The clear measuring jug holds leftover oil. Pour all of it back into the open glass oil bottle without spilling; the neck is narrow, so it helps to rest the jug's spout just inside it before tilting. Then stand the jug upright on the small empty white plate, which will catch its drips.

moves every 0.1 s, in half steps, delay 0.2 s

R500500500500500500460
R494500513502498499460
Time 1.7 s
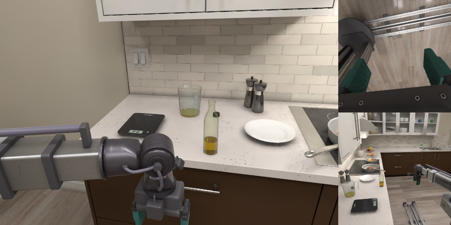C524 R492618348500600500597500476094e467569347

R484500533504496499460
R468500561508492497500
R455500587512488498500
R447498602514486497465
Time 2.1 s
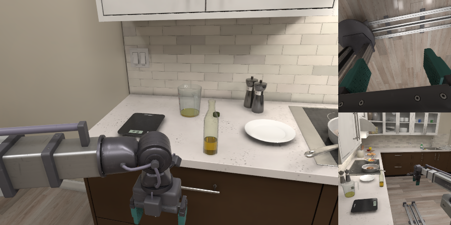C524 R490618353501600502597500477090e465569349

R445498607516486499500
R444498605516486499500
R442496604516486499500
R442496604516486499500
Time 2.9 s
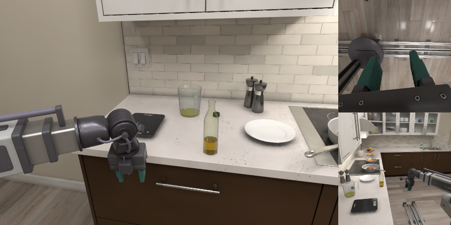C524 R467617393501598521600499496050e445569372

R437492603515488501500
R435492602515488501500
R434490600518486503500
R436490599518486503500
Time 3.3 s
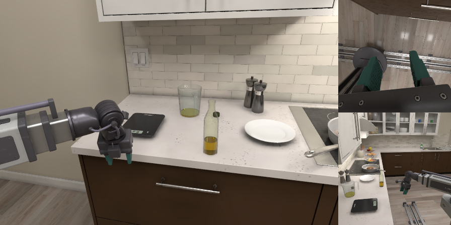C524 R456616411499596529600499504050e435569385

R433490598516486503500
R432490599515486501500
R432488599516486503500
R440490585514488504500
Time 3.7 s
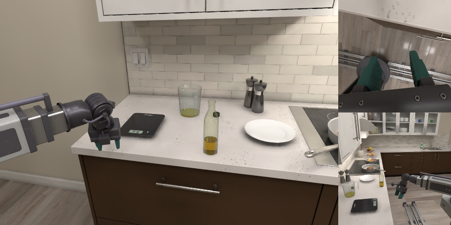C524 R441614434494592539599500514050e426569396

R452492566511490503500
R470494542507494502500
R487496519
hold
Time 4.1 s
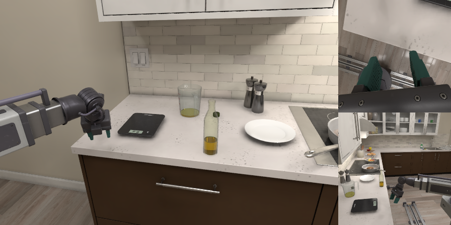C524 R430612449490588546598500522050e419569407

hold
hold
B500499500
B500492500
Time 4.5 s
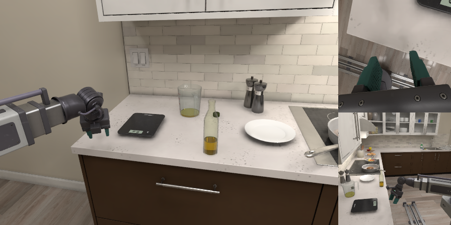C524 R429612450489588547597500522050e418569409

B500478500
B500463500
B500450500
B500442500
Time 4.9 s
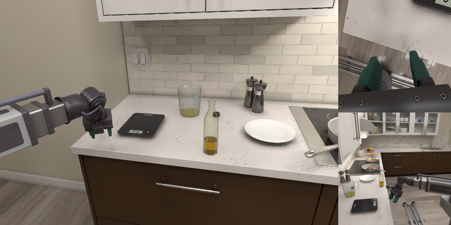C524 R432612450490588547597500522050e421569408

B500437500
B500436500
B500438500
B500447500
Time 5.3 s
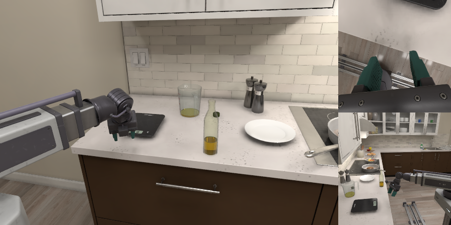C524 R457612443489588547597500522050e443569402

B500457500
B500470500
B500485500
hold
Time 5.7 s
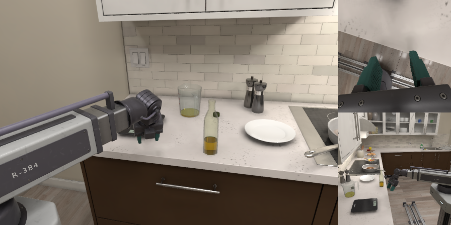C524 R476612438489588547597500522050e465569397

hold
hold
hold
hold
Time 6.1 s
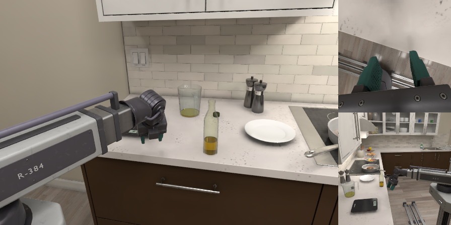C524 R480612438489588547597500522050e469569396

hold
R508500512
R518500528
R530500547
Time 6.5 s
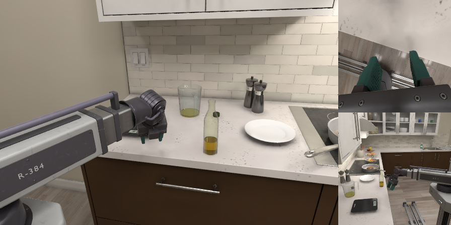C524 R480612438489588547597500522050e469569396

R539500559
R552500573
R561500587
R566500592
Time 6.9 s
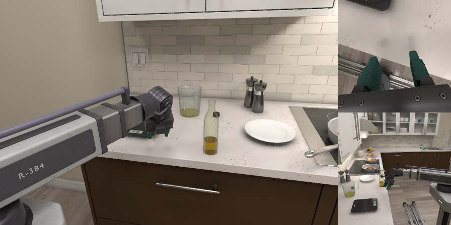C524 R486612448489588546597500522050e474569404

R566500592
R568500591
R570500591
R575500587
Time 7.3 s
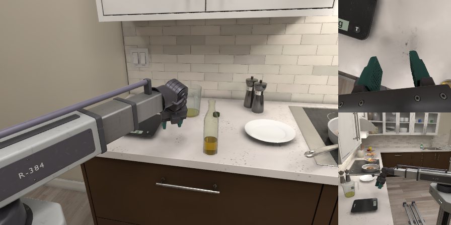C524 R500612466489588546597500522050e487569422

R578500584
R580500581
R581500579
R576500563
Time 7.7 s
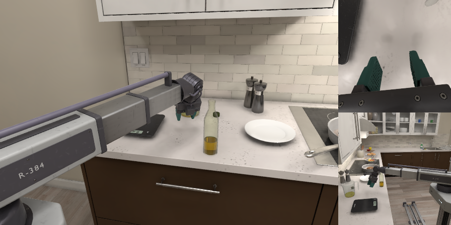C524 R513612481489588546597500522050e502569440

R566498548
R551498534
R539500523
R520500510
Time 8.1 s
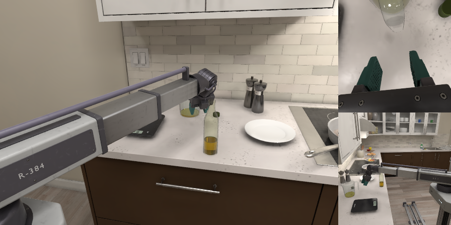C524 R529612496489588546597500522050e517569453

hold
hold
R500500500
hold
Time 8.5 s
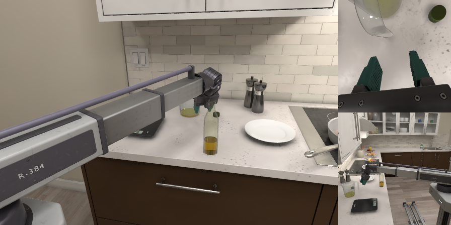C524 R533612498489588546597500522050e522569456

R496500508
R491500518
R484500535
R479500551500498500500
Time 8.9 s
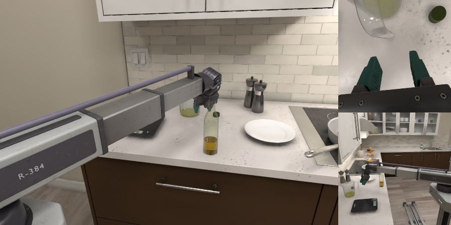C524 R533612498489588546597500522050e522569457

R477500558
R482500552
R488500540500500500486
R491500530
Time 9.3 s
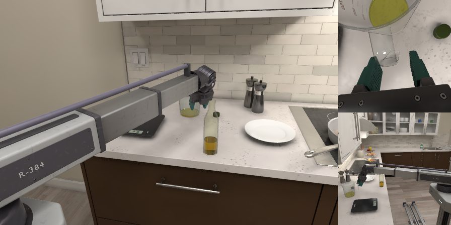C524 R528612509489588546597500523050e519569465

R494500521
hold
hold
R500500500500498500462
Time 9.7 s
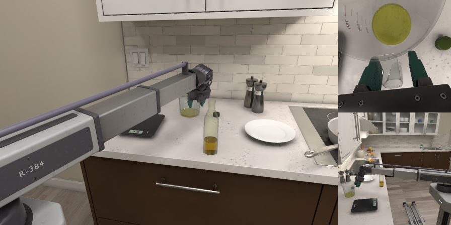C524 R527612514489588546597500523042e517569472

R500500500
hold
hold
hold
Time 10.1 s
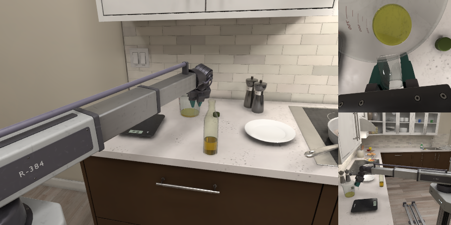C524 R527612514488588546597500524022e517569472

hold
hold
R500498500
R500488500e499490498
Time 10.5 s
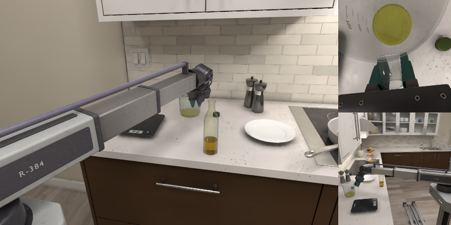C524 R527612514489588546597500524022e517569472

R500472500e499474498
R500458500e499460498
R499454498e501458496
R500464500e501466496
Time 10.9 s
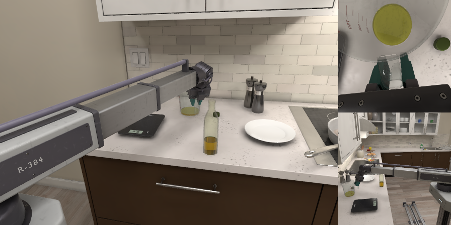C524 R527609514489588546597500524022e517567472

R500482500503500501500
hold
hold
hold
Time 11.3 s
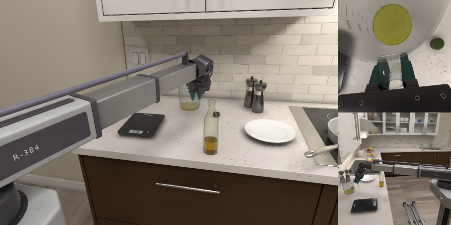C524 R527603514488588546597500524022e518560472

R499498496
R488498483
R477498470
R470498461
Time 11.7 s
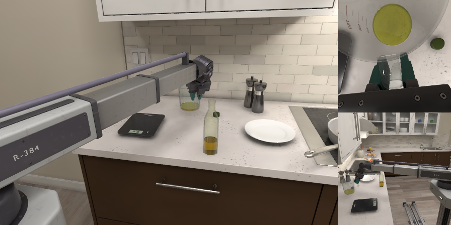C524 R527603514488588546597500524022e518560472

R470498461
R482500477
R492500490
hold
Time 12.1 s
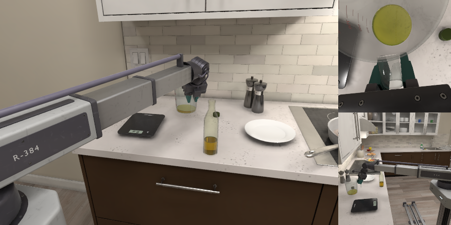C524 R521603507488588546597500524022e512560465

hold
R500498500
hold
hold
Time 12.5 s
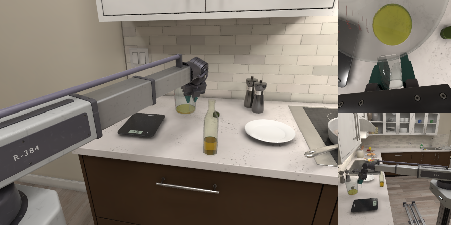C524 R521603506488588546597500524022e512560464

hold
hold
R498496501
R498490501e497490499
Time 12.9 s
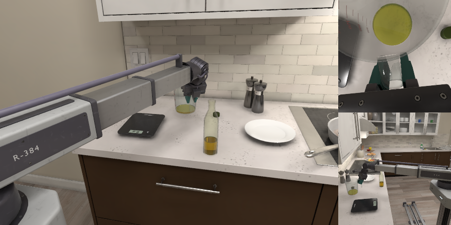C524 R521603506488588546597500524022e512560464

R500478500e497480499
R500466500e499468498
R500454500e499458496
R500444500e498454494
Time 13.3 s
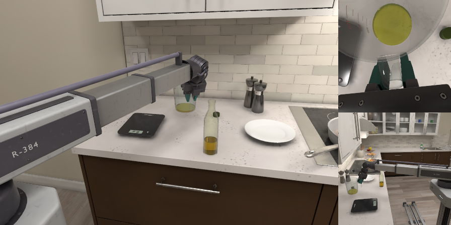C524 R521601506488588546597500524022e511559464

R499436498e499452492
R499438498e499452492
R500442500e499452496
R500440500e499452498
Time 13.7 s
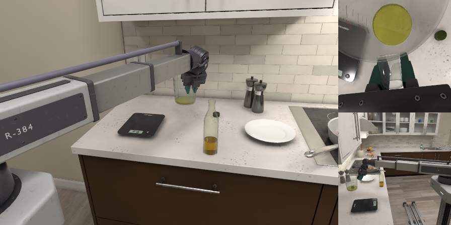C524 R521591506488587548597500524022e511549463

R500440500e499452498
R500442500e499452498
R500440500e499452498
R500440500e499452496
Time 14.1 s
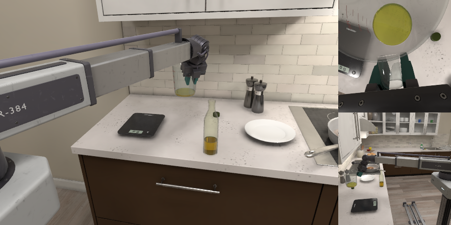C524 R521581506488587548597500524022e511539463

R500440500e499452496
R500440500e499452498
R500440500e499452496
R499440498e499452496
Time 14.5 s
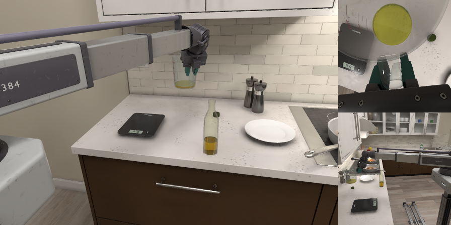C524 R521570506488587548597500524022e512529463

R499440498e499452496
R500442500e499452498
R500444500e500452500
R500448500e498452501
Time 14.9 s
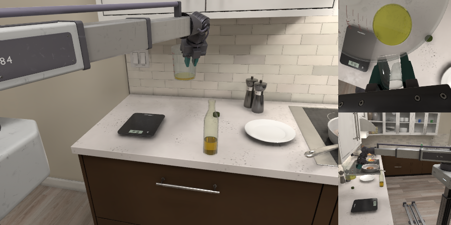C524 R521560506488587548597500524022e511519463

R500456500e499454503
R500468500e499470503
hold
R500496500502500499500
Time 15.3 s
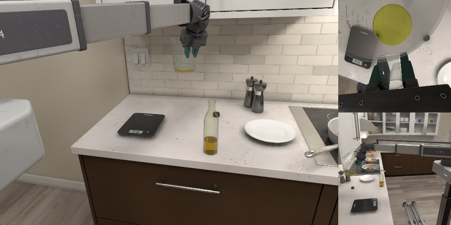C524 R521551506488588546597500524022e511509464

R500500500
hold
hold
R504502486496498499500
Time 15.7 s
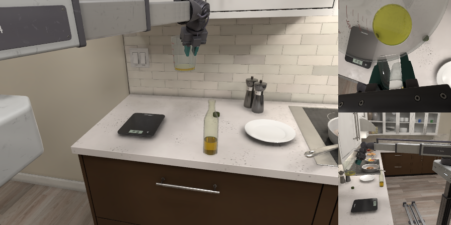C524 R521551506489588546597500524022e511508464

R507508470491498499500
R514512453484496497500
R523514442479492494500
R537516427472490492500
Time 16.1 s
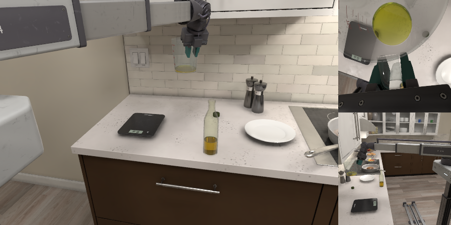C524 R522552503489590542597500525022e512508463

R553516417467488490500
R568514412465488489500
R579510413466488486500
R586506417466488486500
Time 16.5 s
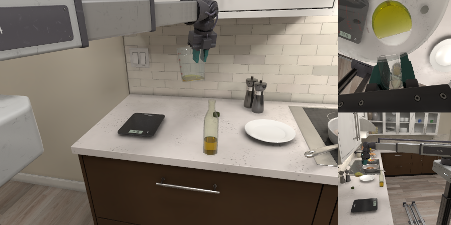C524 R530555488492597522595500532022e517508458

R591502417466488486500
R589498420466488486500
R584494417465488484500
R571490415465488484500
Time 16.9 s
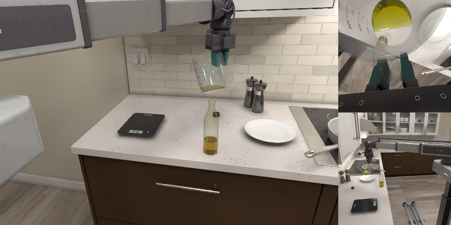C524 R547556471501600497592500540022e528508454

R554486415467488482500
R535482415467488482500
R517478412467490482500
R495474409468490481500
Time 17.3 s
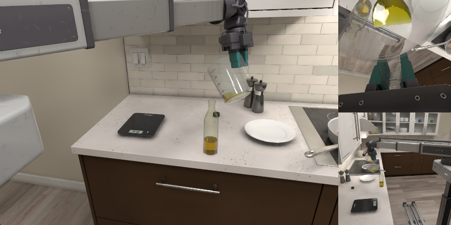C524 R561554454514596474588500548022e536507450

R477470411468490481500
R464468417470490480500
R458470430473492484500
R457474440479492488500
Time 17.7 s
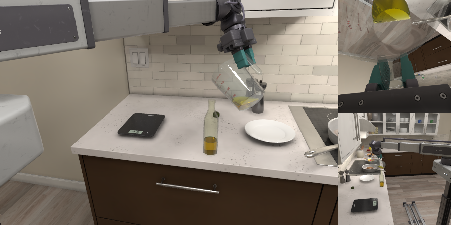C524 R559549436528585455584500554022e529507441

R461480452484494490500
R470484466489496491500
R478488478492498494500
R488494489
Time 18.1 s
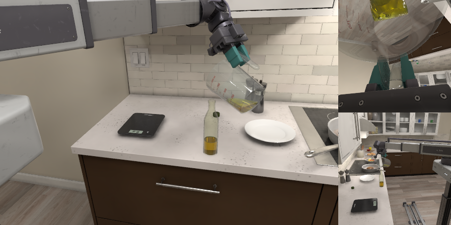C524 R551544425538575446582500558022e516507434

R496498495497500499500
hold
hold
hold
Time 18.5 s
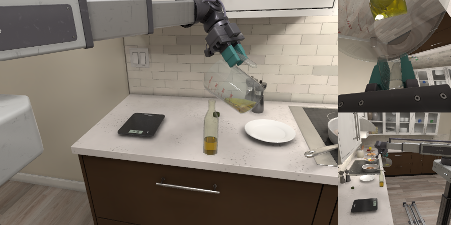C524 R549543422540573444581500558022e512507432

hold
hold
hold
hold
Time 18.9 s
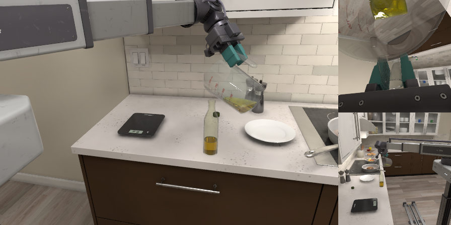C524 R549543422540573444581500558022e512507432

hold
hold
R500508500e499510503
R500520500e499522503
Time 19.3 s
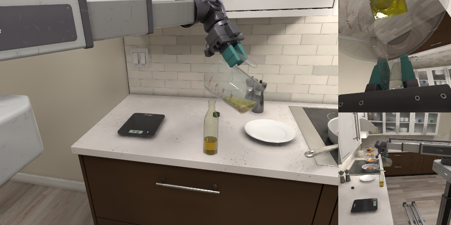C524 R549543422540573444581500558022e512507432

R498528501e499530503
R498522501e499524503
Re501512502
hold
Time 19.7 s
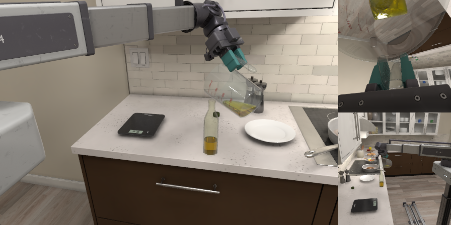C524 R549547422540573444581500558022e512511432

hold
hold
R500494500495498497500
R498490501492498496500
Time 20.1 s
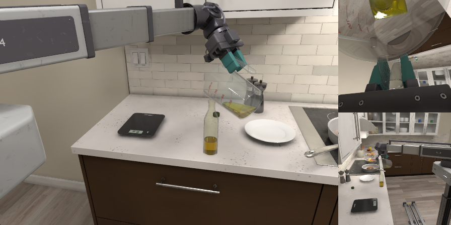C524 R549547422540573444581500558022e512512432

R495488504492498494500
R496490506494500494500
R496492506494500496500
R497494505
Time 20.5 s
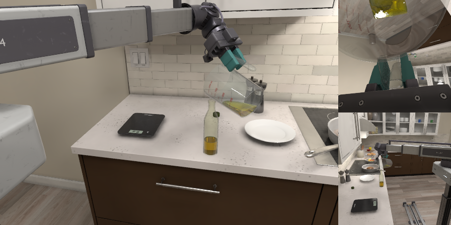C524 R549546423543569441581500559022e511512433

R497496503497500497500
R497496503
R497496503497500497500
R497496503
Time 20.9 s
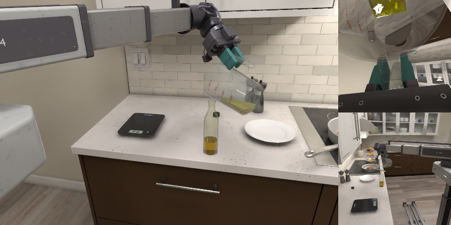C524 R548545424544567440581500559022e510512435

R499496503497500499500
R499496503497500499500
R497496503495500497500
R497494503
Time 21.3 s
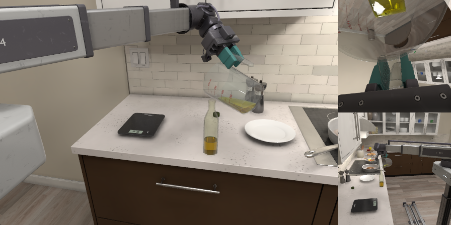C524 R548544424545565439581500559022e509512435

R497494503
R499494503497500499500
R499496503497500497500
R497496503
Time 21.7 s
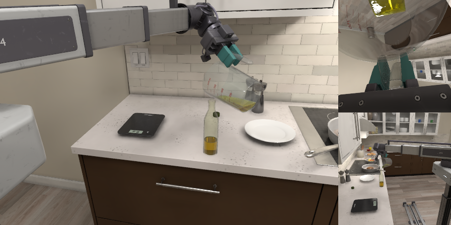C524 R547543425545563437581500559022e508512437

R497496503497500497500
R497496503
R497496505497500497500
R497496503
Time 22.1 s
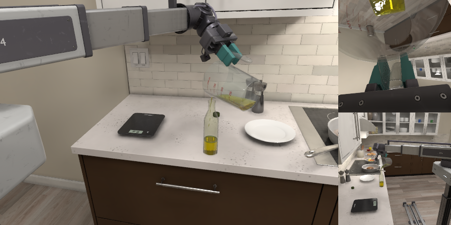C524 R547542425547561436581500559022e508512438

R497494503497500499500
R499494503497500499500
R499496503497500499500
hold
